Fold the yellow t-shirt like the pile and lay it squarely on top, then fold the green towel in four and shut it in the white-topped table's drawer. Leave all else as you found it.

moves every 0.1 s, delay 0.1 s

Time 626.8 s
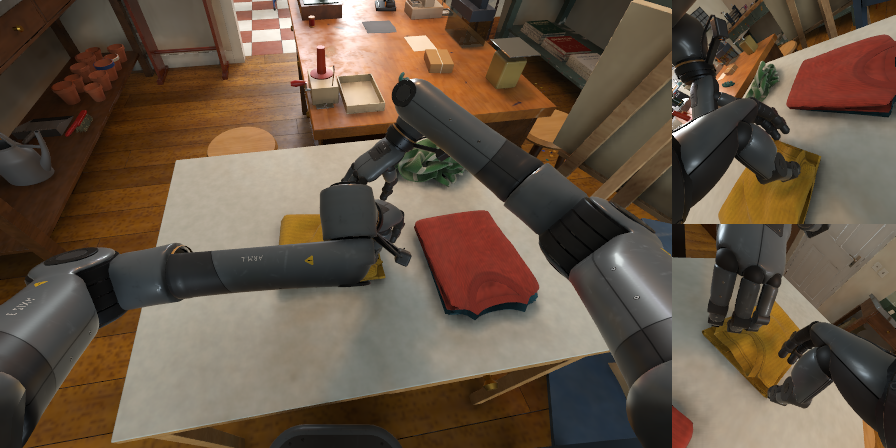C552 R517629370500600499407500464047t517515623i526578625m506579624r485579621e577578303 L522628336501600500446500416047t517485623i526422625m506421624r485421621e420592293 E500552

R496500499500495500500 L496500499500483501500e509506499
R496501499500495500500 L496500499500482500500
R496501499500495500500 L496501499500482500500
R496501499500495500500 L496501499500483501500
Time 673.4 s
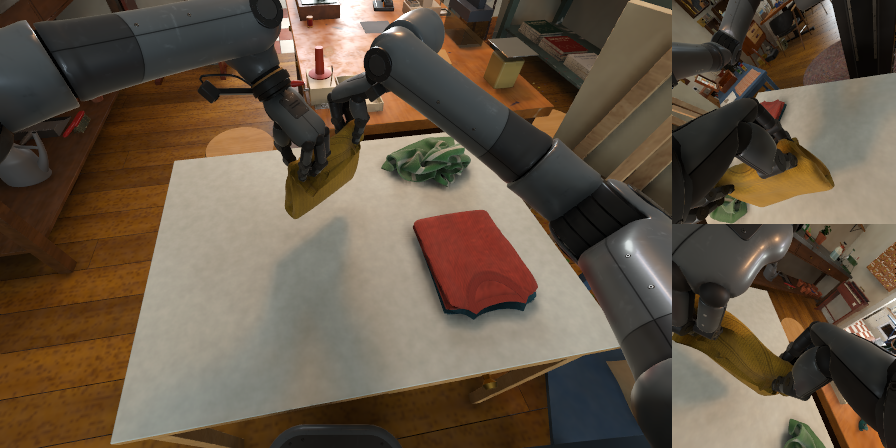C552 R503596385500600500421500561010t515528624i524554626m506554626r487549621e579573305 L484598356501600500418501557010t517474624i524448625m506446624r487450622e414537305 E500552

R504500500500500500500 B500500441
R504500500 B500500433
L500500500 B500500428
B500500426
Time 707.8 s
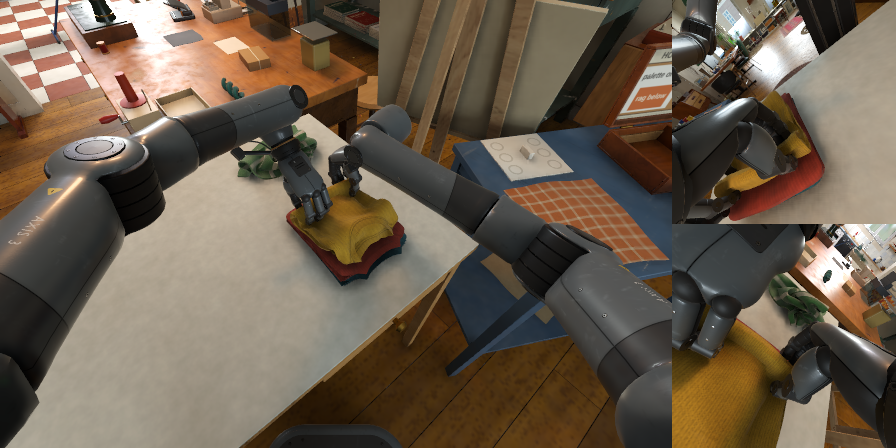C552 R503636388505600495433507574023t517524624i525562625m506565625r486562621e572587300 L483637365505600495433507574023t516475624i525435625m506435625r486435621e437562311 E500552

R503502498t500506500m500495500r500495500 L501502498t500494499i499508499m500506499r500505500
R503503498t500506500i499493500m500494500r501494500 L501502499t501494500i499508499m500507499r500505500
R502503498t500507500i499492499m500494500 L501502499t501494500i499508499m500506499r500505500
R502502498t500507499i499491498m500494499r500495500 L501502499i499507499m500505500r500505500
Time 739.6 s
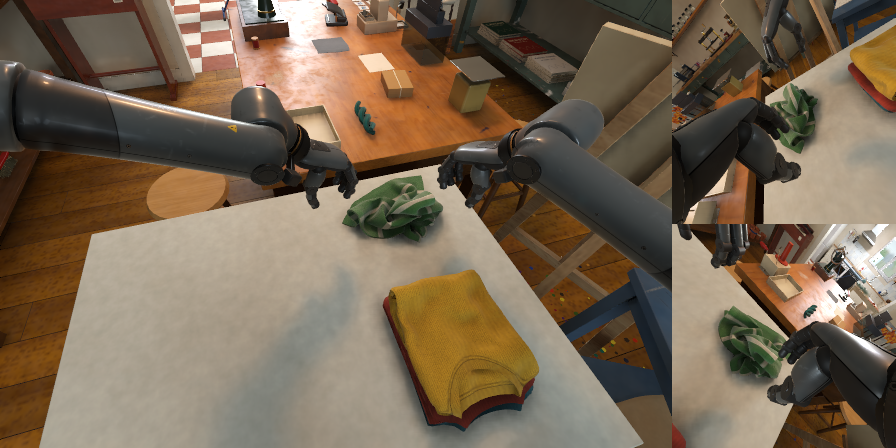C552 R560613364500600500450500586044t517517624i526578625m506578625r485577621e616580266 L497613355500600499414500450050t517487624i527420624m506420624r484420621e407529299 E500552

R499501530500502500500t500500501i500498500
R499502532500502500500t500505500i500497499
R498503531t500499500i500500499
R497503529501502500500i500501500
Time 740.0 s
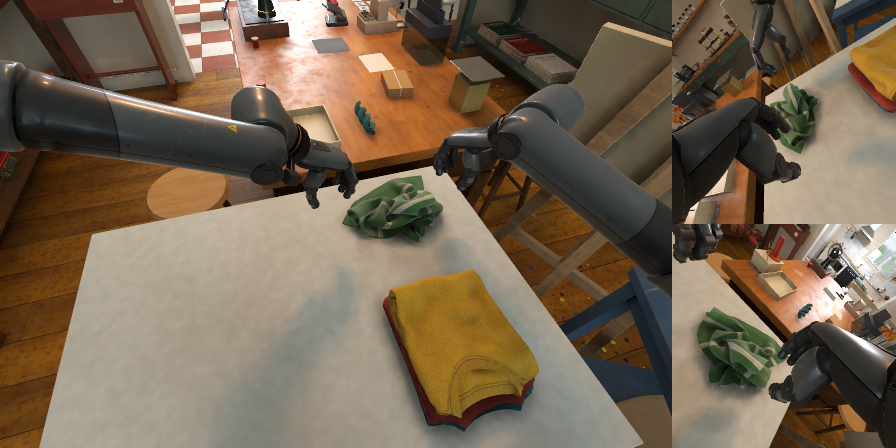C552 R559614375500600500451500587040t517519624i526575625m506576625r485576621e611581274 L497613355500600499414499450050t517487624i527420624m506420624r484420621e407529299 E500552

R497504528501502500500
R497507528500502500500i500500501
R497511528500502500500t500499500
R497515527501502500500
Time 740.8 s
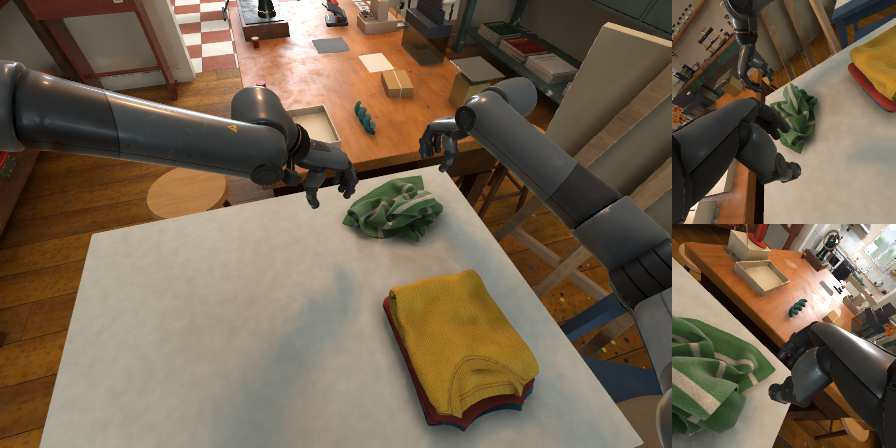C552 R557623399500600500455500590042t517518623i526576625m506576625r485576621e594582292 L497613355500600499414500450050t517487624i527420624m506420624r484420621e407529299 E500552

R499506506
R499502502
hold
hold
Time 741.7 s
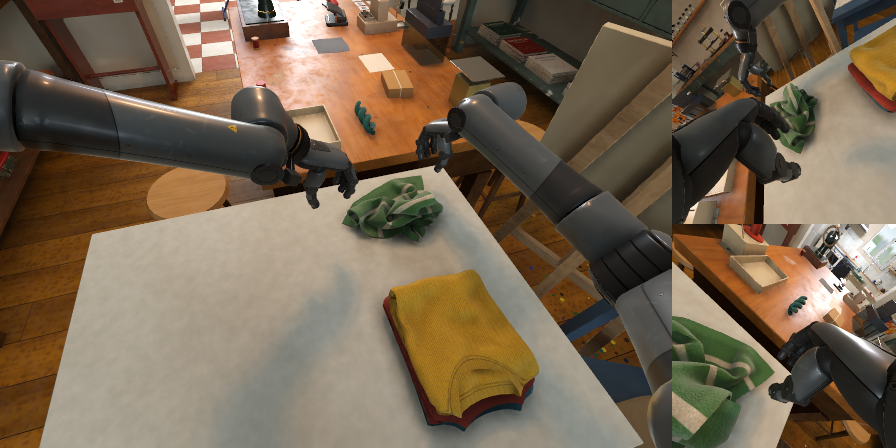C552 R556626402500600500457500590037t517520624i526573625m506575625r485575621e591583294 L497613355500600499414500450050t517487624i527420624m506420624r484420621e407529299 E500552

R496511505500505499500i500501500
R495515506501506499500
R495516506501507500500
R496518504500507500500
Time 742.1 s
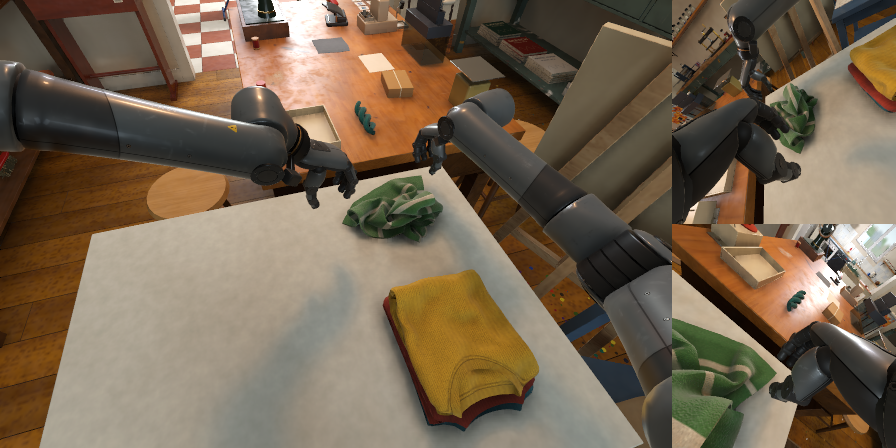C552 R554632404500600500464500593037t517520623i526574625m506574625r485574621e587585295 L497613355500600499414500450050t517487624i527420624m506420624r484420621e407529299 E500552

R497518503500507500500
R498518502501507499500
R498518501501507499500
R499517500500506500500
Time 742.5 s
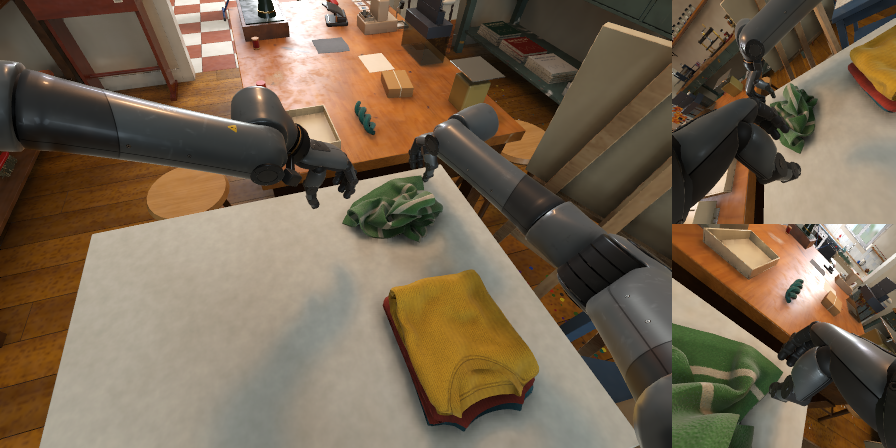C552 R553639405500600500474500597037t517520623i526574625m506574625r485574621e583588295 L497613355500600499414500450050t517487624i527420624m506420624r484420621e407529299 E500552

R499516500500506500500
R500511500
R500507500500502500500
hold
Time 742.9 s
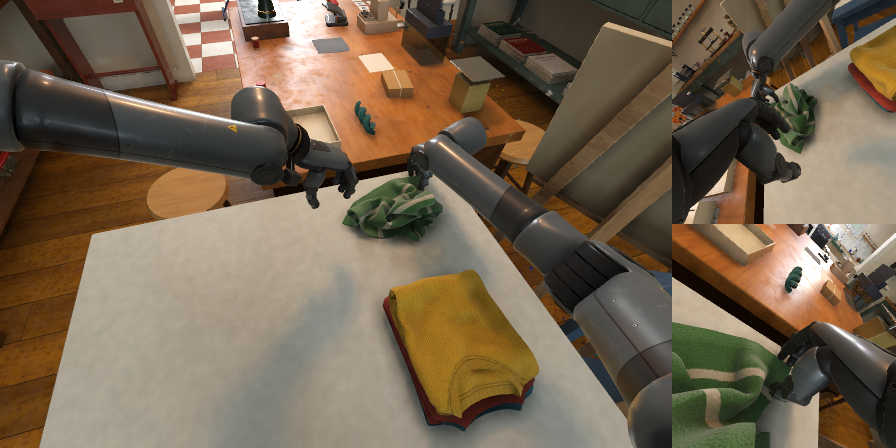C552 R553645406500600500481500598037t517520623i526574625m506574625r485574621e582589294 L497613355500600499414500450050t517487624i527420624m506420624r484420621e407529299 E500552

hold
hold
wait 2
R501500500
hold
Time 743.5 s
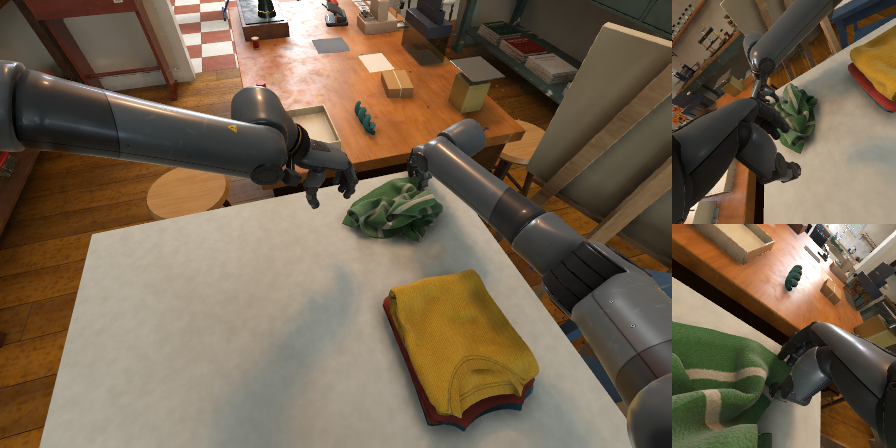C552 R553646406500600500481500598037t517520623i526574625m506574625r485574621e581590295 L497613355500600499414500450050t517487624i527420624m506420624r484420621e407529299 E500552

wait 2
R500500500
R500501500
R500503500
R500503500
R500503500
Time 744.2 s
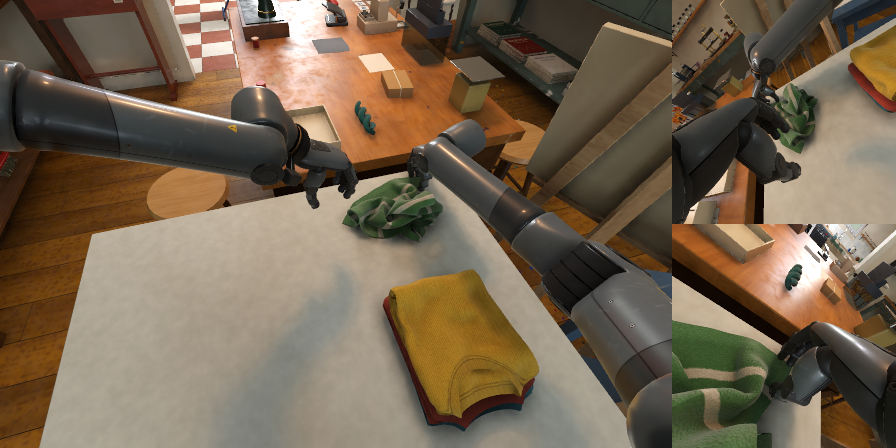C552 R553646406500600500481500598037t517520623i526574625m506574625r485574621e581590295 L497613355500600499414500450050t517487624i527420624m506420624r484420621e407529299 E500552

R500503500
R500503499
hold
R500503500m500501500
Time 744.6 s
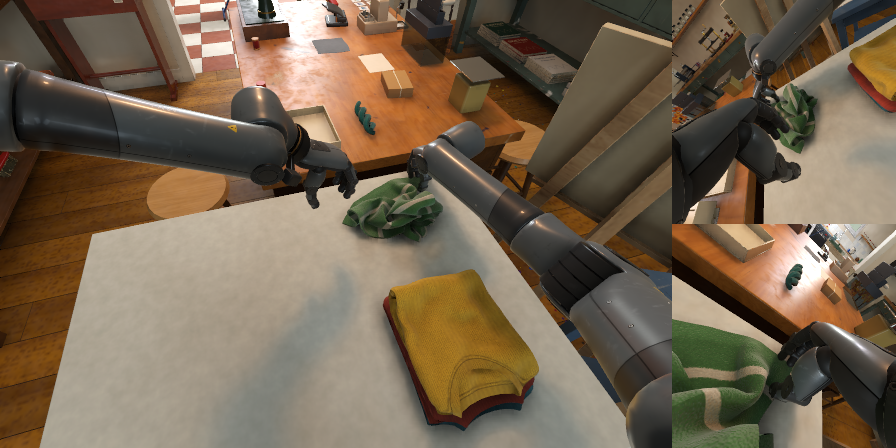C552 R553647406500600501481499598037t517520623i526573624m506573624r485574621e581590295 L497613355500600499414500450050t517487624i527420624m506420624r484420621e407529299 E500552

R500504500
hold
hold
Ri500501501
hold
hold
Rm500502501
Ri500502500
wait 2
Rt500505500i500495500m500495500r500495500
hold
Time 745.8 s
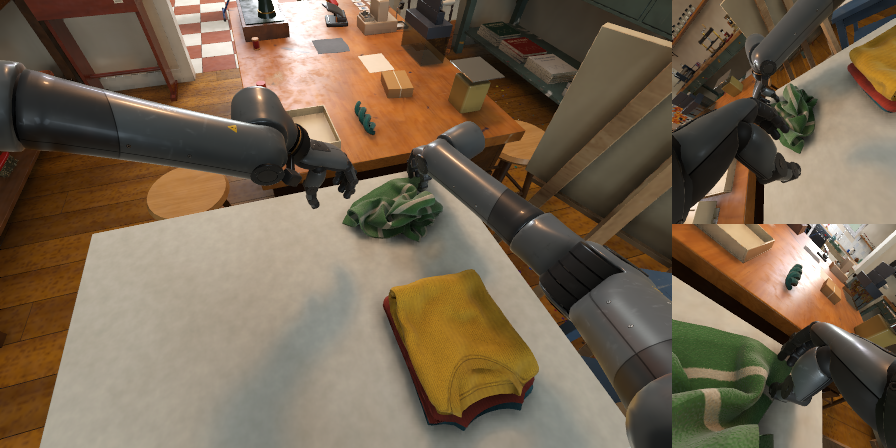C552 R553647406500600501481499598036t517520623i526573625m506573625r485573621e581590295 L497613355500600500414500450050t517487624i527420624m506420624r484420621e407529299 E500552

Rm500495500r500495500
Rt500504500i499494500m500495500r500495500
Rt500504500m500495500r500495500
Rt500504500i499494500m500495500r500495500
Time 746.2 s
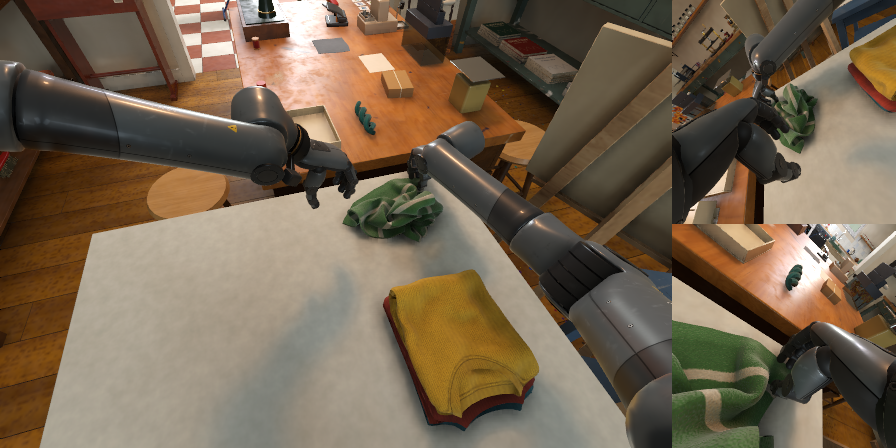C552 R553647406500600501481499598026t517525624i525568625m506567625r486567621e580590295 L497613355500600499414500450050t517487624i527420624m506420624r484420621e407529299 E500552

Rt500504500i499494500m500495500r500495500
Rt500504500i499494500m500495500r500495500
Rt500505500i499493500m500495500r500495500
Rt500505500i499493499m500495500r500495500
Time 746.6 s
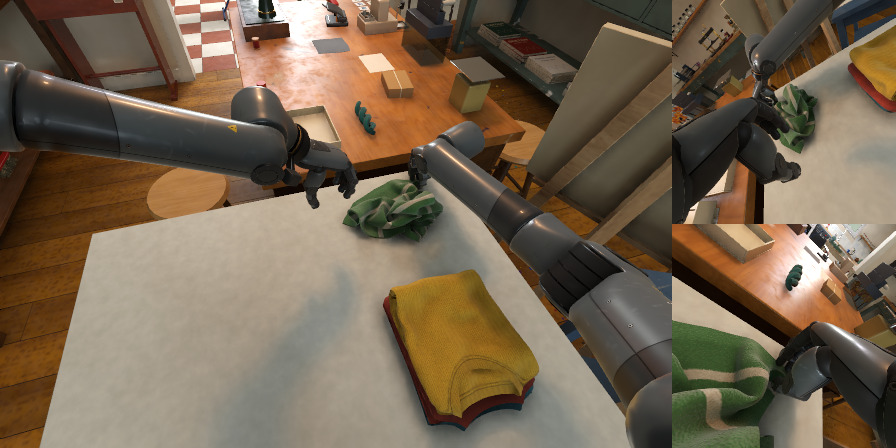C552 R553647406500600501481499598015t517530624i525560625m506561625r486560621e580590295 L497613355500600499414500450050t517487624i527420624m506420624r484420621e407529299 E500552

Rt500505500i499493499m500495500r500495500
Rt500505500i499493500m500495500r500495500
Rt500506500m500495500r500495500
Rt500507500i499493499m500495500r500494500
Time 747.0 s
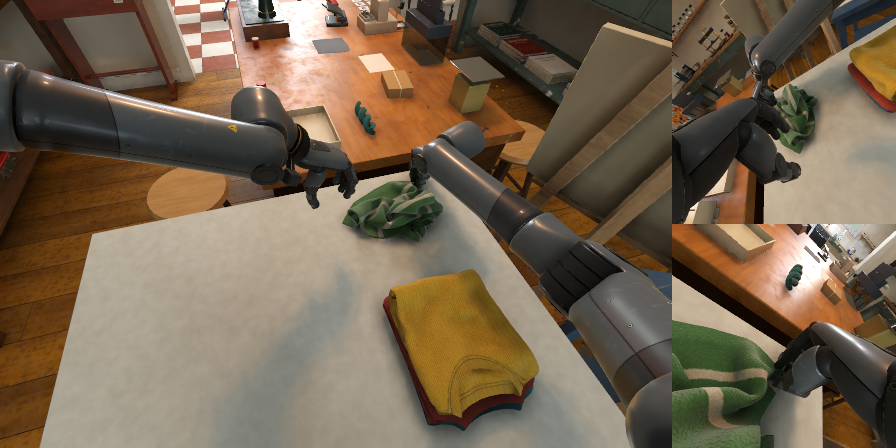C552 R553647406500600501481499598005t517533624i524554626m506555625r487554621e580590295 L497613355500600500414500450050t517487624i527420624m506420624r484420621e407529299 E500552

R501505499t500508499m500494500r501494500
Rt500503499i500496499m500494500r500495500
Rt500507498i500496499m500498499
Rt501514496i499492497m500497497
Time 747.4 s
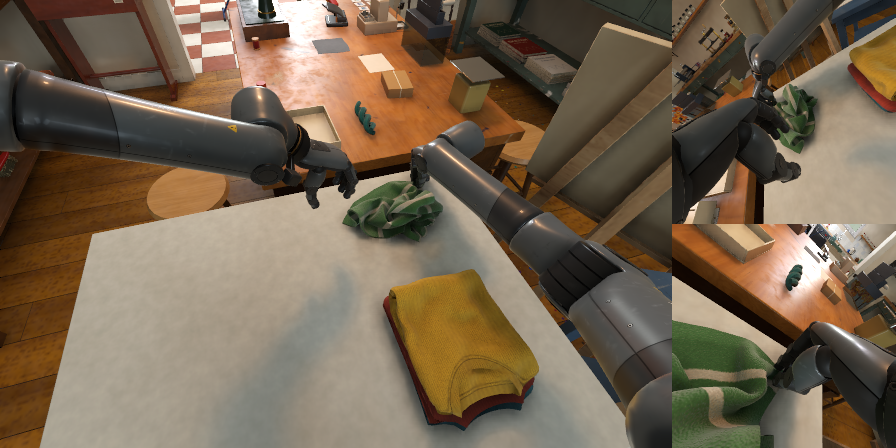C552 R553647406500600501481499598003t516533625i524552625m506552625r487548621e580590295 L497613355500600500414500450050t517487624i527420624m506420624r484420621e407529299 E500552

R501504499t502520494i499489496m500496497
Rt502523492i499487495m500494497
R501504499t502522493m500494497
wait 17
R501502500 L499500500
R501499500
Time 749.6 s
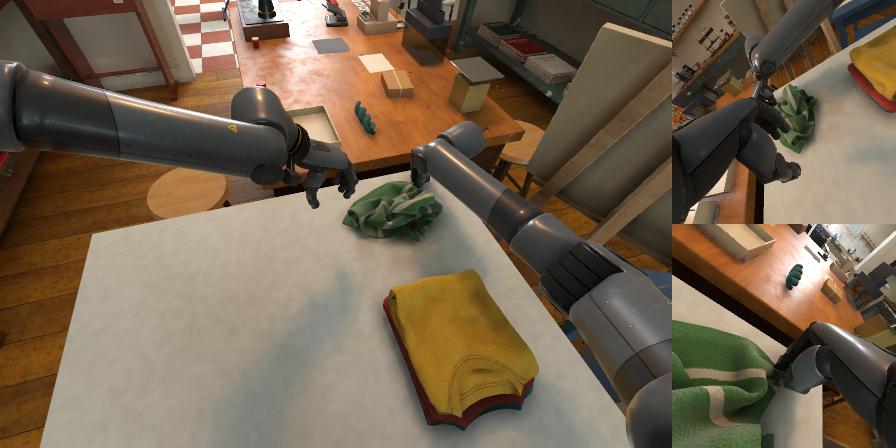C552 R553647406500600500481500598001t517535625i524552625m506553625r487548621e580590295 L497613355500600499414500450050t517487624i527420624m506420624r484420621e407529299 E500552

R501494499501500500500 L497500499
R500489499 L495499498500499499500
R499482499502500500500 L493498496501499499500
R497476498 L492498495
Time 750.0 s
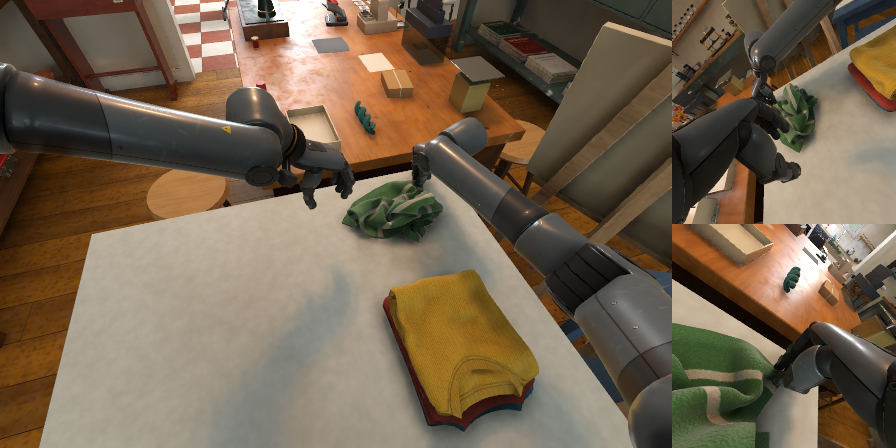C552 R552642406500600502481498598001t517535625i524552625m506553625r487548621e583590294 L495613354501600500414501449050t517487624i527420624m506420624r484420621e404528297 E500552

R497472497502499501500 L490498494501499499500
R496469498503499501500 L488497494501499498500
R496468497503499500500 L487497494501499498500
R494467496502499501500 L488497494501499498500
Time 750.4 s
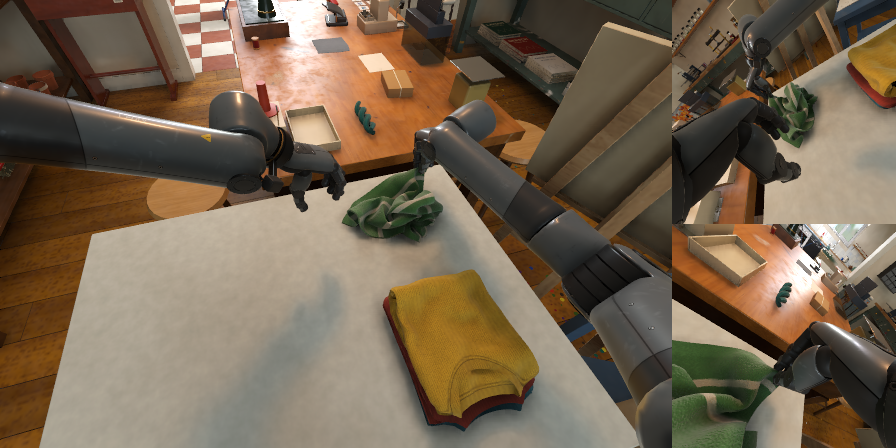C552 R551629404499600506480494598001t517535625i524552625m506553625r487548621e587588292 L490611352503600502415503448050t517487624i527420624m506420624r484420621e399528293 E500552

R493467495502499501500 L488498493
R491468494503499501500 L488498493501499499500
R489469493503499500500 L487498493501499498500
R488469492502499500500 L487497493501499498500
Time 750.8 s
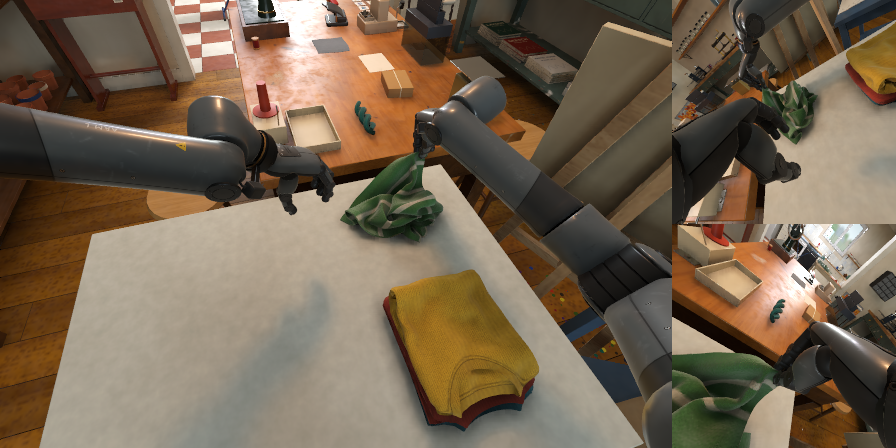C552 R548617402498600509479490597001t517535625i524552625m506553625r487548621e590587292 L485611349505600503415506447050t517487624i527420624m506420624r484420621e395528289 E500552

R486469491502499501500 L487497493501499499500
R485470490503499501500e506493500 L487497494501499499500
R485471489503499501500 L488498494501499498500
R485471489502499501500 L488498494
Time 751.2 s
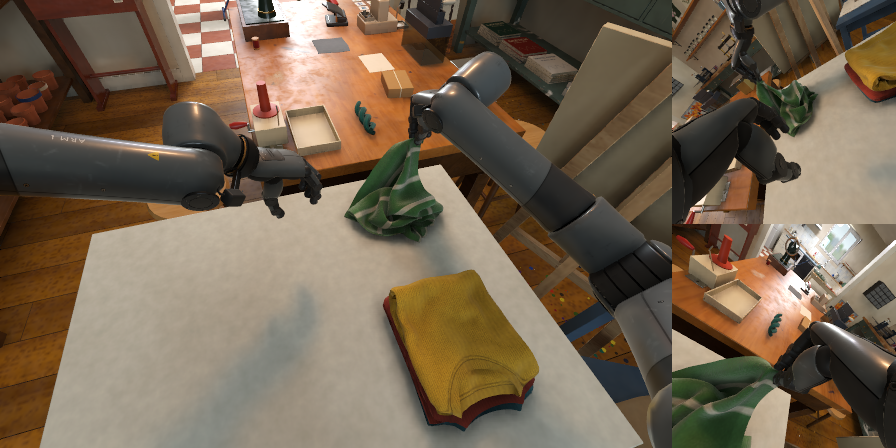C552 R541603397497599514478486596001t517535625i524552625m506553625r487548621e593584291 L479609347508600505417509446050t517487624i527420624m506420624r484420621e389529282 E500552

R484472489502499500500 L488497493501499499500
R484472489503499500500 L487496494501499498500
R484472488503499501500 L487497493501499498500
R484472488502499501500 L488498493501499499500
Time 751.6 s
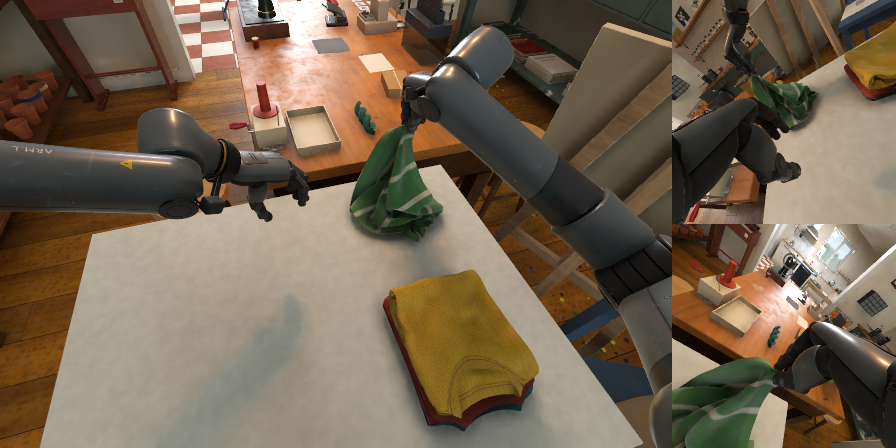C552 R534591392496598518477482595001t517535625i524552625m506553625r487548621e593582292 L474608344510599507418512445050t517487624i527420624m506420624r484420621e385528275 E500552

R484473488502499501500 L488498493501499499500
R483474487502499501500 L488497494501499498500
R483475486503499500500 L488497494
R483476486503499500500 L488498494501499499500
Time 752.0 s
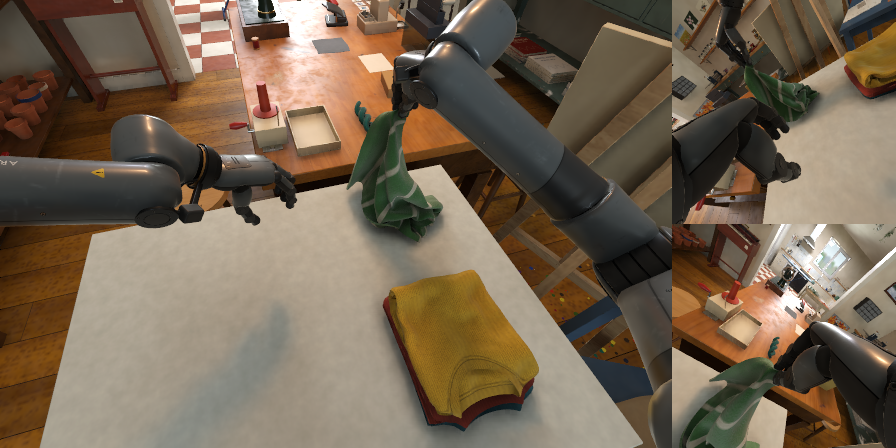C552 R527579387495598521475478594001t517535625i524552625m506553625r487548621e592580294 L469607341512599508419515444050t517487624i527420624m506420624r484420621e382528269 E500552

R485479487502499501500 L489498494501499499500
R486482489501499501500 L491498495500499499500
R488485491501499500500 L493498497500499499500
R492490493501499500500 L495499497
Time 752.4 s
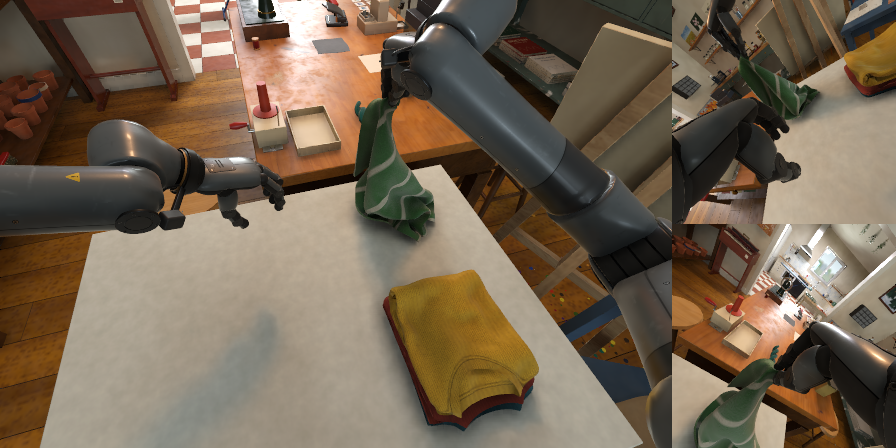C552 R521572382494597524474476594001t517535625i524552625m506553625r487548621e591579296 L465606339513599509420516443050t517487624i527420624m506420624r484420621e380528265 E500552

R495493495 L496499498
R497495497 L498499499
hold
hold
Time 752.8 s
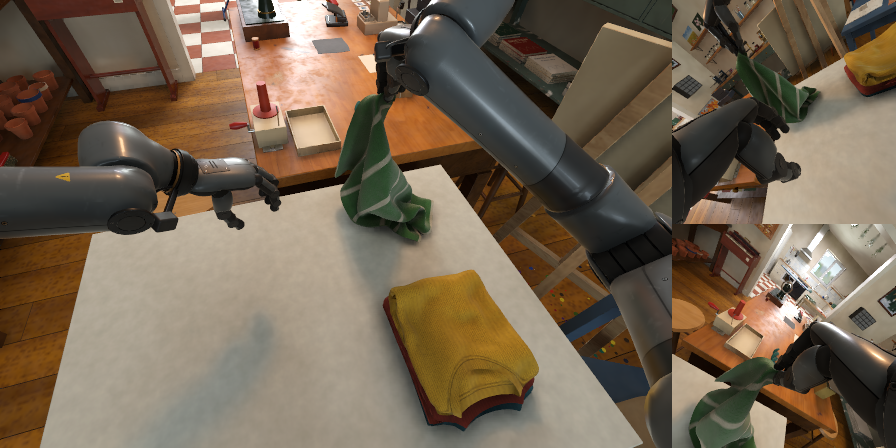C552 R519569380493597524474475593001t517535625i524552625m506553625r487548621e590578297 L464606339514599510420517442050t517487624i527420624m506420624r484420621e379527262 E500552

R500500500
hold
R500500500501500500500
hold
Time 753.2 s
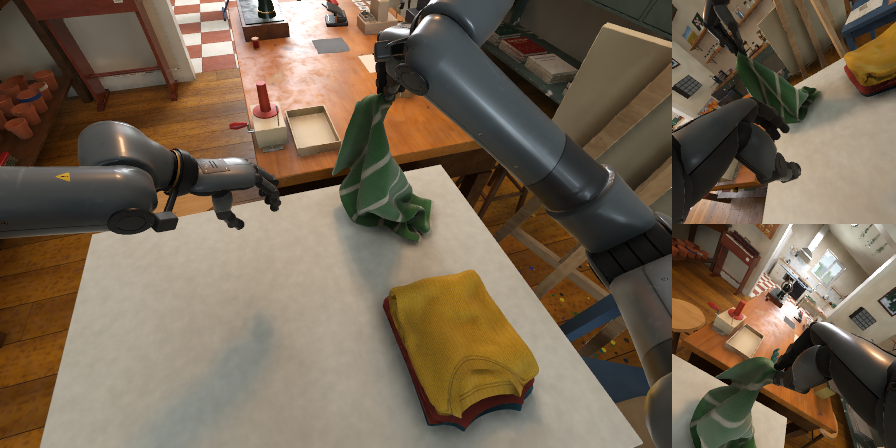C552 R519569380493597525474474593001t517535625i524552625m506553625r487548621e590578297 L464606339514599510420517442050t517487624i527420624m506420624r484420621e379527262 E500552

hold
hold
hold
hold
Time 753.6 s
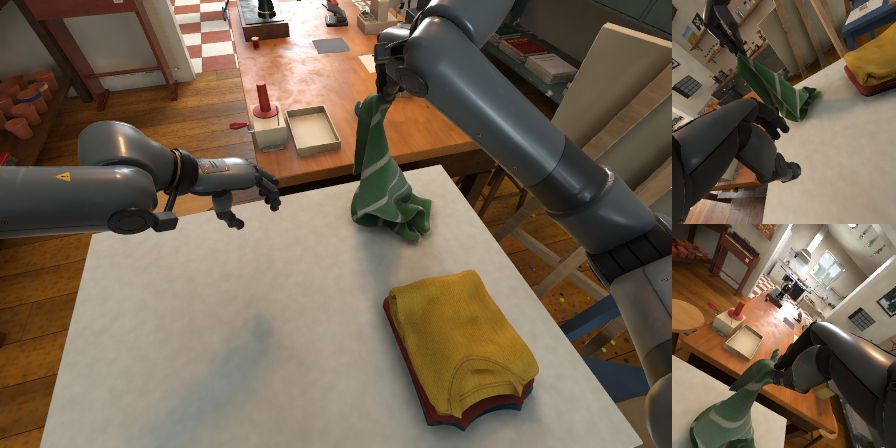C552 R519569380493597525474474593001t517535625i524552625m506553625r487548621e590578297 L464606339514599510420517442050t517487624i527420624m506420624r484420621e379527262 E500552

hold
hold
hold
hold
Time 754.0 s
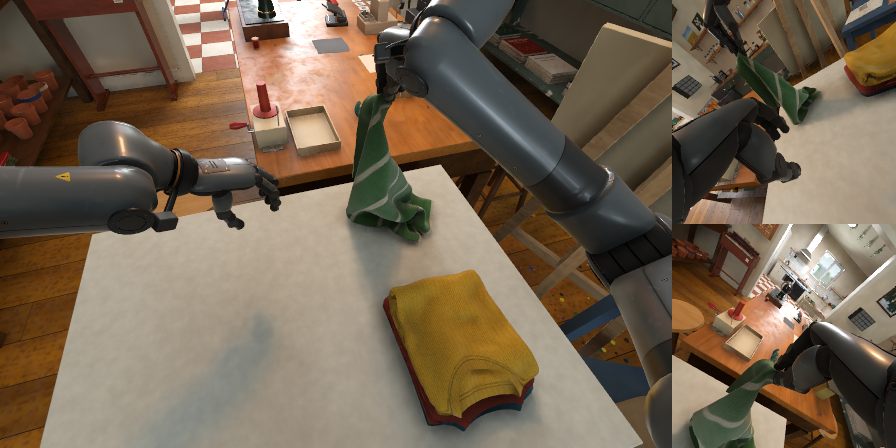C552 R519569380493597525474474593001t517535625i524552625m506553625r487548621e590578297 L464606339514599510420517442050t517487624i527420624m506420624r484420621e379527262 E500552

hold
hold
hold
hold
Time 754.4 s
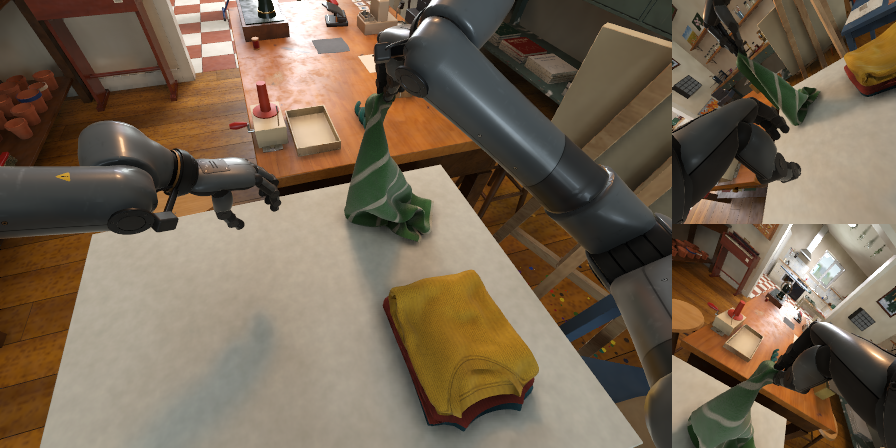C552 R519569380493597525474474593001t517535625i524552625m506553625r487548621e590578297 L464606339514599510420517442050t517487624i527420624m506420624r484420621e379527262 E500552

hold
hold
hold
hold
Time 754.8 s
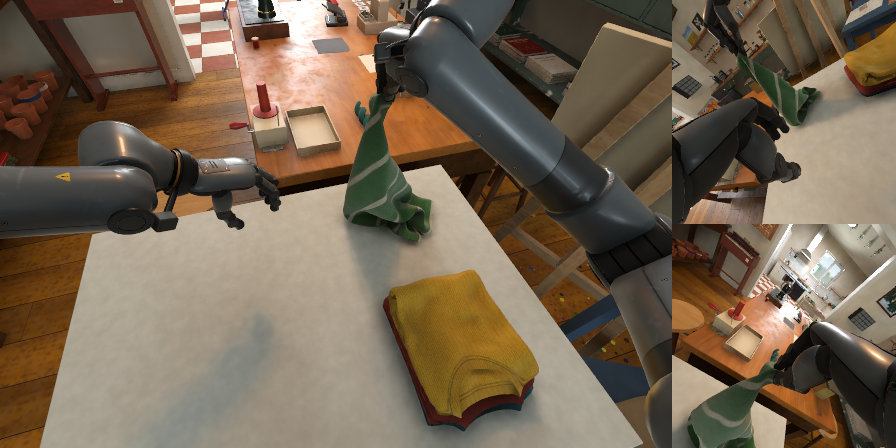C552 R519569380493597525474474593001t517535625i524552625m506553625r487548621e590578297 L464606339514599510420517442050t517487624i527420624m506420624r484420621e379527262 E500552

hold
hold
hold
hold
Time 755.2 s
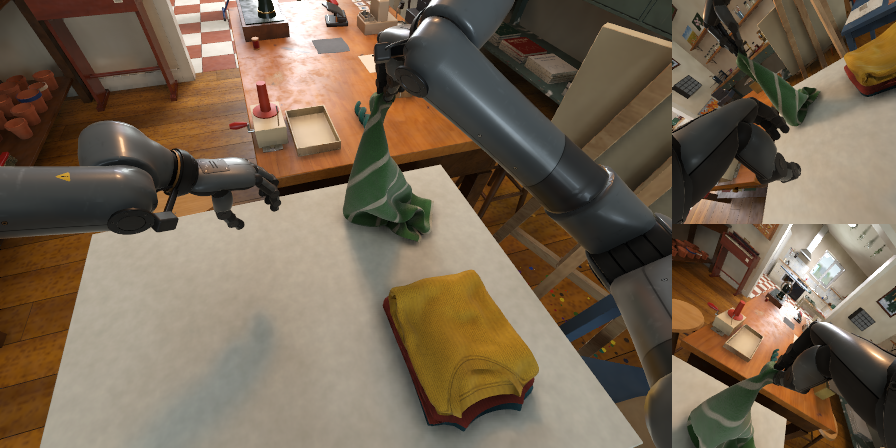C552 R519569380493597525474474593001t517535625i524552625m506553625r487548621e590578297 L464606339514599510420517442050t517487624i527420624m506420624r484420621e379527262 E500552

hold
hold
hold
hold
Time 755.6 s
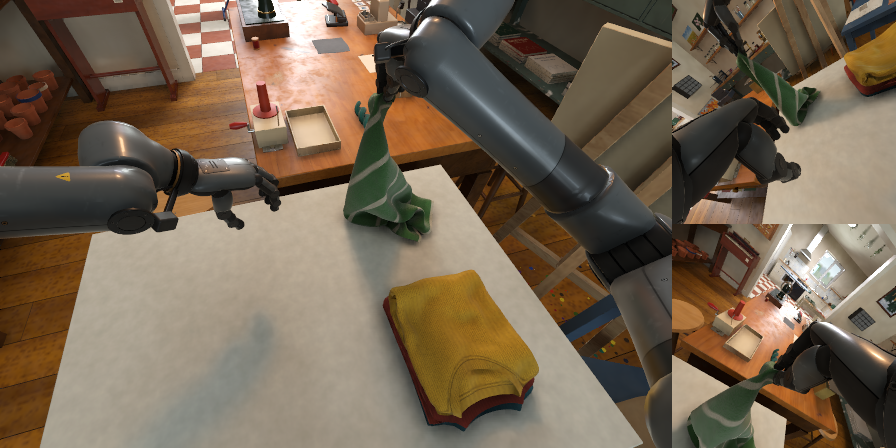C552 R519569380493597525474474593001t517535625i524552625m506553625r487548621e590578297 L464606339514599510420517442050t517487624i527420624m506420624r484420621e379527262 E500552

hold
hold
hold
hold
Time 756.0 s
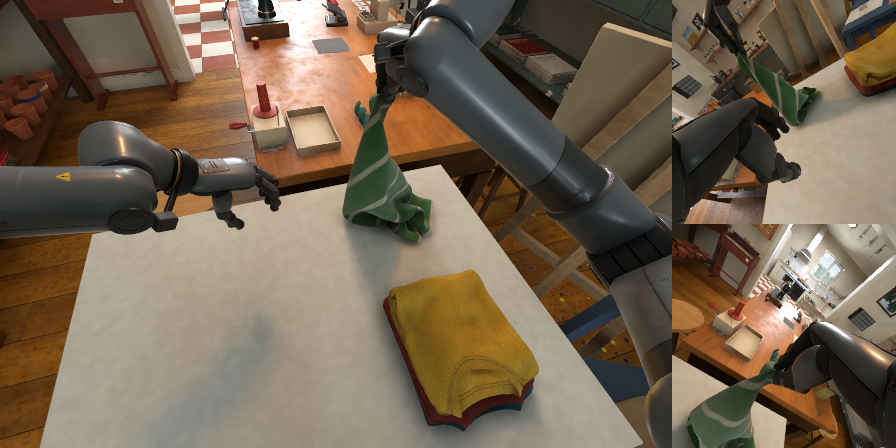C552 R519569380493597525474474593001t517535625i524552625m506553625r487548621e590578297 L464606339514599510420517442050t517487624i527420624m506420624r484420621e379527262 E500552

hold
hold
R500499499
R500497499 L500497500e500494499
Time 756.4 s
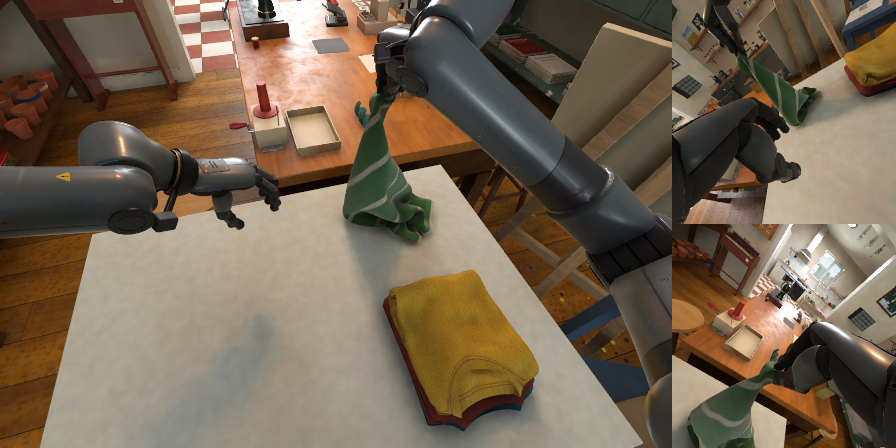C552 R519569380494597525474474593001t517535625i524552625m506553625r487548621e590578297 L464606339514599510420517442050t517487624i527420624m506420624r484420621e379527262 E500552

R500492500e502491500 L500492500e501491499
R500486500e501485500 L500487499e500487499
R500482499e500481500 L499483499e499482499
R500478499e500479500 L499478500e500478499
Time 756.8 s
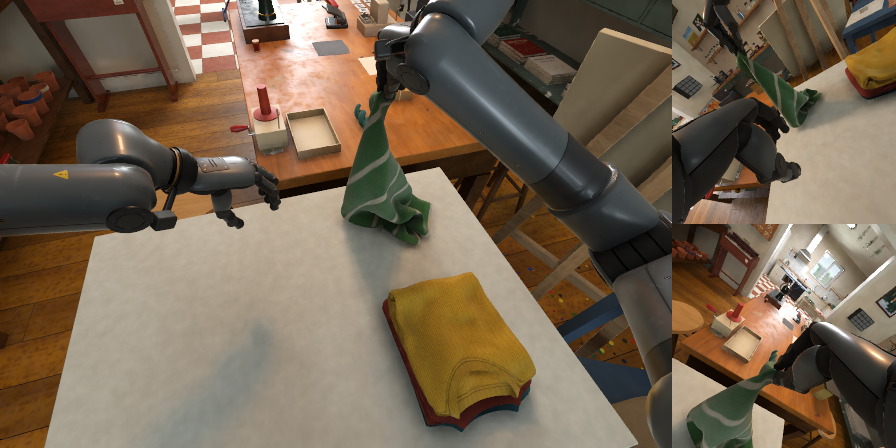C552 R519569380493597525474474593001t517535625i524552625m506553625r487548621e590578297 L464605338514599510420517442050t517487624i527420624m506420624r484420621e379527262 E500552

R500474500e499477502 L500474500e500478497
R500476500e499478502 L500476500e500480498
R500481500e500481500 L500480500e500481499
R500482500e500482500 L500482500e500481500
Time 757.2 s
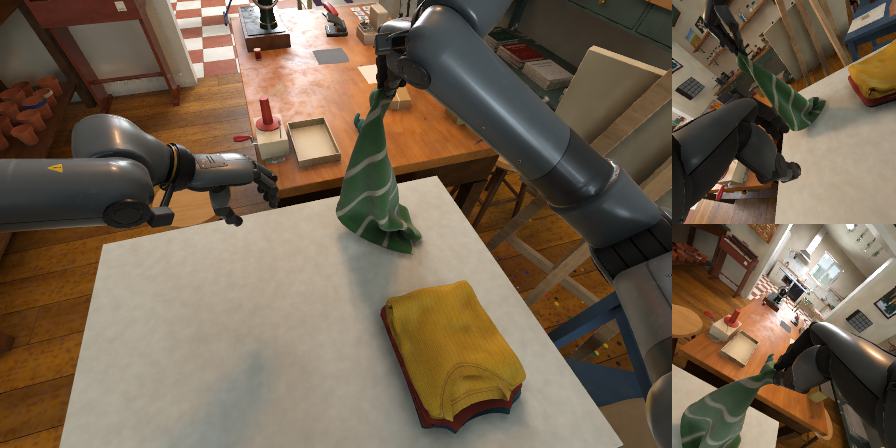C552 R519567380494597525474474593001t517535625i524552625m506553625r487548621e590577297 L463604339514599510420517442050t517487624i527420624m506420624r484420621e379526262 E500552

R500481500e499482500 L501482500e500482500
R500481500e500481500 L501482500e500482500
R500483499e500482499 L500483499e500482500
R500481499e500481499 L500481500e500481499
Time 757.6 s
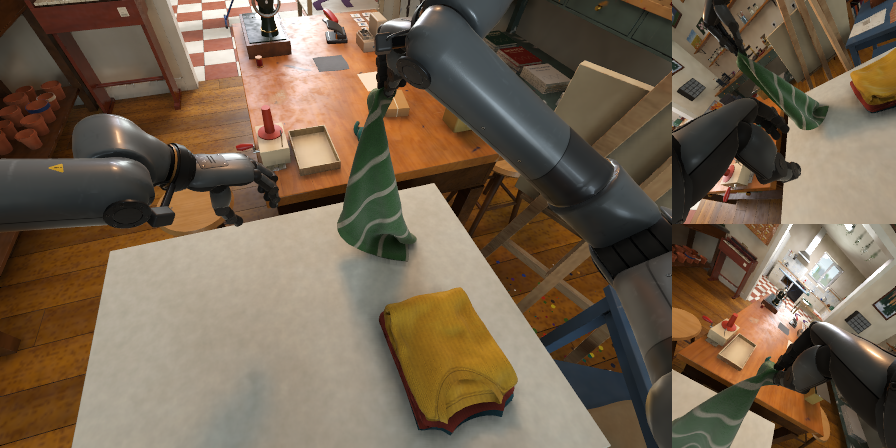C552 R519567380494597525474474593001t517535625i524552625m506553625r487548621e590577297 L464604339514599509420517442050t517487624i527420624m506420624r484420621e379526262 E500552

R500480500e500481500 L500481500e500480499
R500482500e500482500 L500483500e500482500
R500483500e500483499 L500483500e499482500
R500481500e500481499 L500481500e499481499
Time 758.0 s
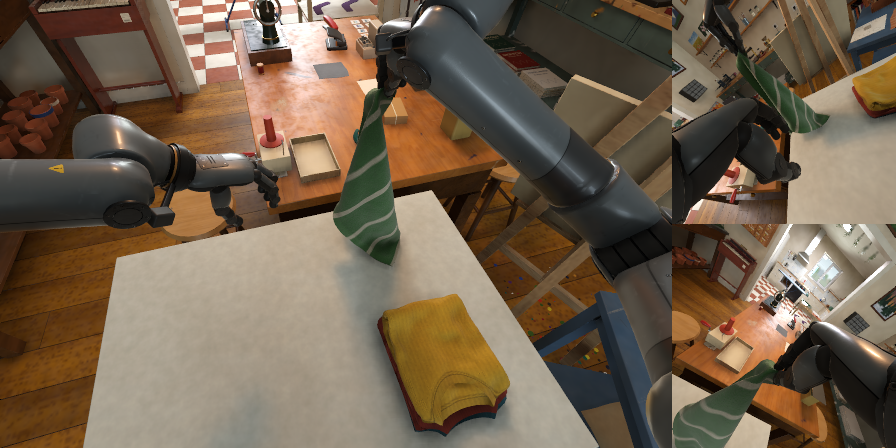C552 R519567380494597525474474593001t517535625i524552625m506553625r487548621e590577297 L464604339514599509420517442050t517487624i527420624m506420624r484420621e379526262 E500552

R500479500e500480500 L500479500e500479499
R500480499e500481500 L500480499e500480499
R500481499e500481500 L500480499e500481499
R500481500e500481500 L500481500e500481499
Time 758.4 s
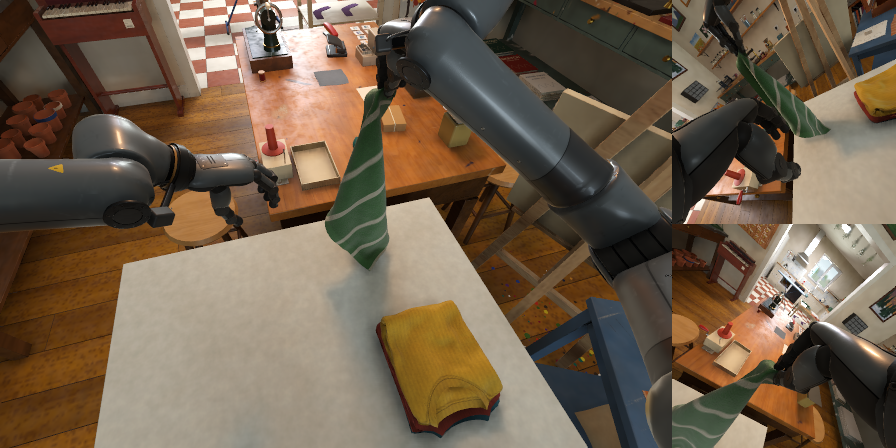C552 R519567380493597525474474593001t517535625i524552625m506553625r487548621e590577297 L463604338514599510420517442050t517487624i527420624m506420624r484420621e379526262 E500552

R500482500e500482500 L500483500e500482500
R500482500e500482500 L500483500e500483500
R500482500e500482500 L500483500e499483500
R500481499e500482500 L500481500e500481500
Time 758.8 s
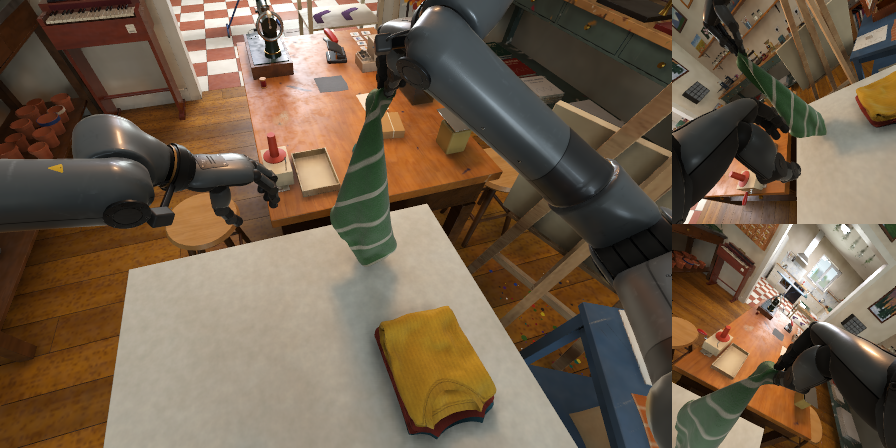C552 R519567380494597525474474593001t517535625i524552625m506553625r487548621e590577297 L463604339514599510420517442050t517487624i527420624m506420624r484420621e379526262 E500552

R500482499e500482499 L500482500e500481500
R500485500e500483498 L500485499e500482501
R500490500e501487498 L500490499e500486502
Le500493501
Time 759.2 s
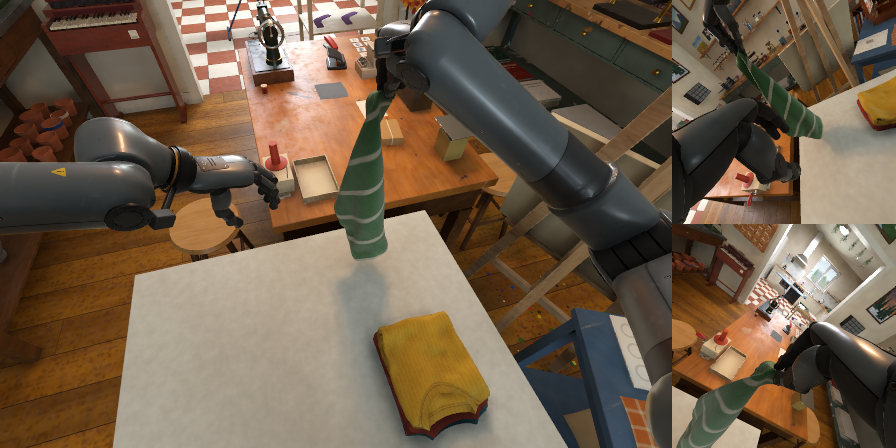C552 R519569380493597525474474593001t517535625i524552625m506553625r487548621e590578297 L463605339514599510420517442050t517487624i527420624m506420624r484420621e379527262 E500552

hold
hold
hold
L500499500
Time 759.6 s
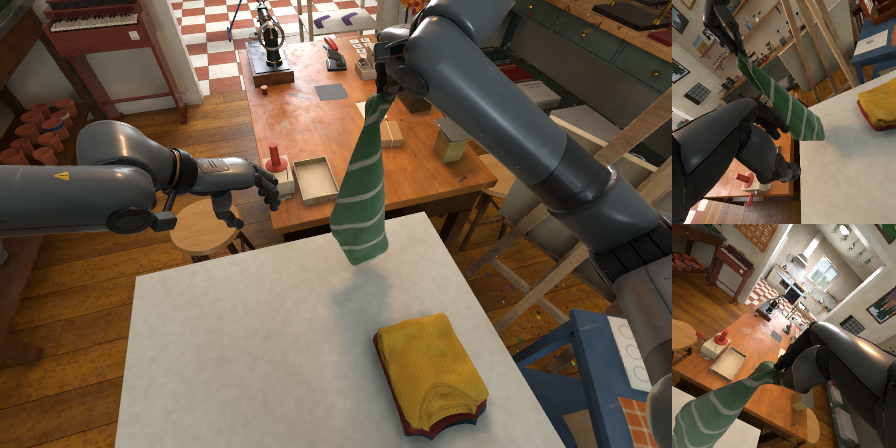C552 R519569380493597525474474593001t517535625i524552625m506553625r487548621e590578297 L463606338514599509420517442050t517487624i527420624m506420624r484420621e379527262 E500552

hold
B500500504
B500500516
B500500534
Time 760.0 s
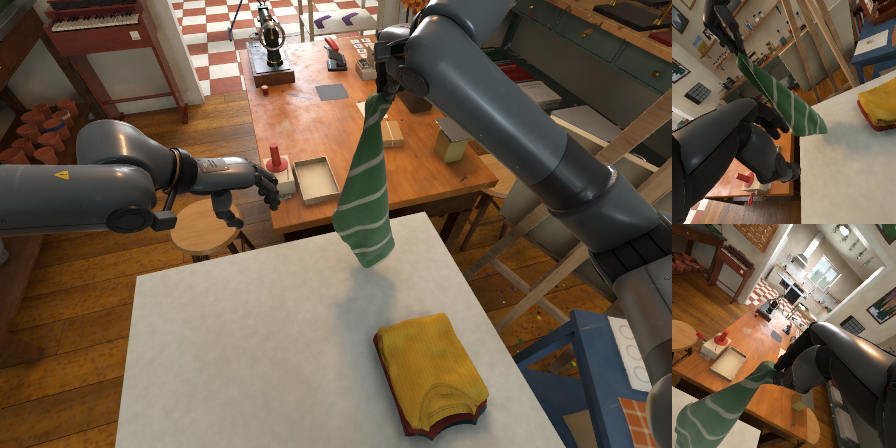C552 R519569380493597525474474593001t517535625i524552625m506553625r487548621e590578296 L463605339514599510420517442050t517487624i527420624m506420624r484420621e379527263 E500552

R497499500 L498500499 B500500551
L496500499501499499500 B500500562
B500500568
R498499499 B500500570
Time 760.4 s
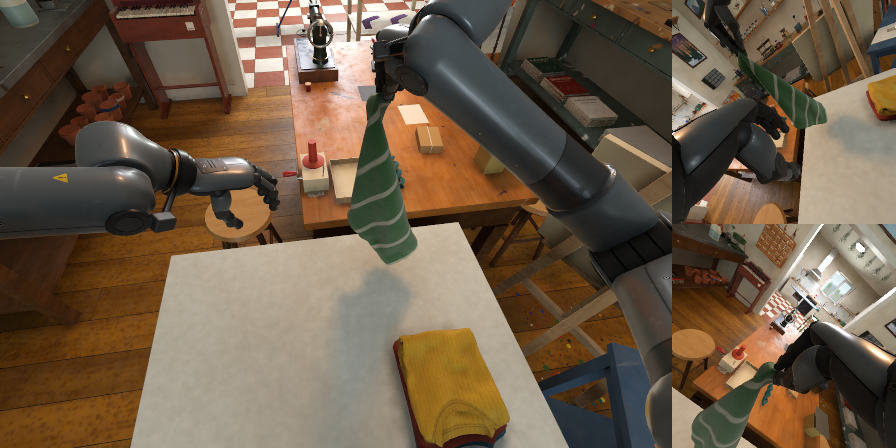C552 R519569380493597525474474593000t517535625i524552625m506553625r487548621e590578297 L463606339514598510421517442050t517487624i527420624m506420624r484420621e379527262 E500552

B500500566
L502499499 B500500557
B500500544
B500500529
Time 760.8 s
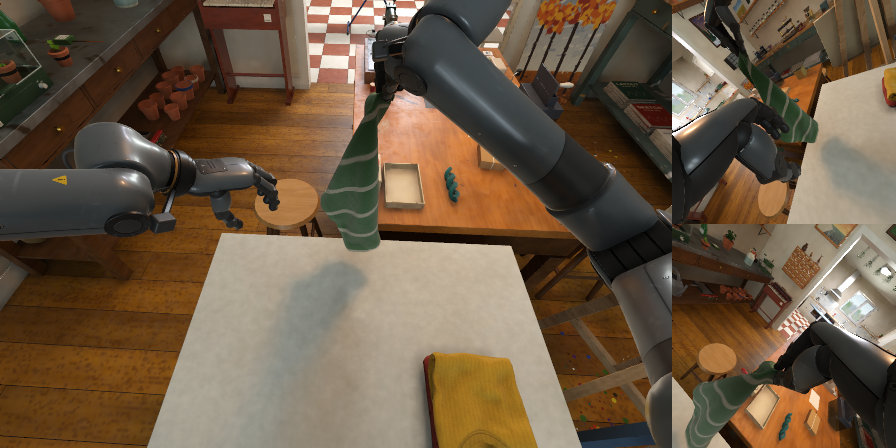C552 R519569380494597525474474593000t517535625i524552625m506553625r487548621e590577297 L463606339514598510421518442050t517487624i527420624m506420624r484420621e379527262 E500552

R502500499 L502499500
R504500499
L503500500
hold
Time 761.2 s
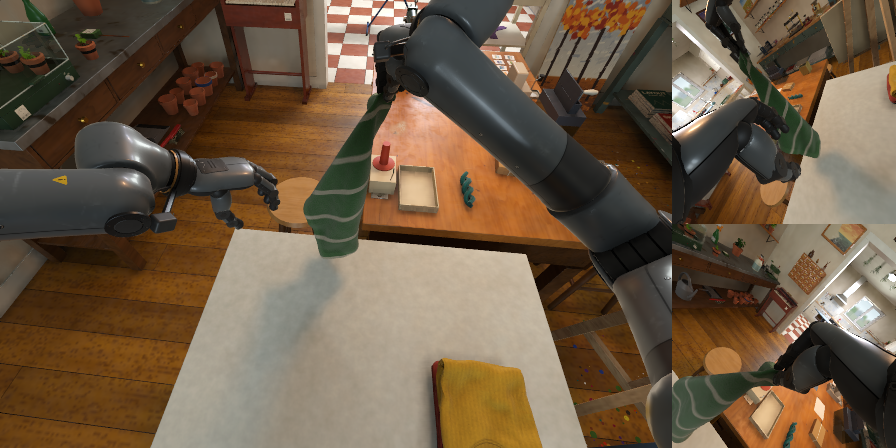C552 R519569380494597525474474593000t517535625i524552625m506553625r487548621e590578297 L463605338514598510421518442050t517487624i527420624m506420624r484420621e379527262 E500552

L500500500500501500500
R498499500
hold
hold
